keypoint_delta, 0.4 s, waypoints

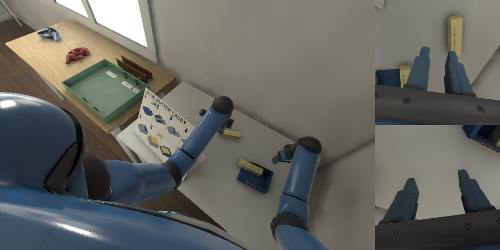R 470 785 332, 4 99 16, -100 5 -6, 60. L 169 680 453, 17 97 19, 49 -25 84, 25. Base. Camera 861, 0 82 57, 100 0 0

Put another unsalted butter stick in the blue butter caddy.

R586505486511499474524495546 L500500500 B500500500
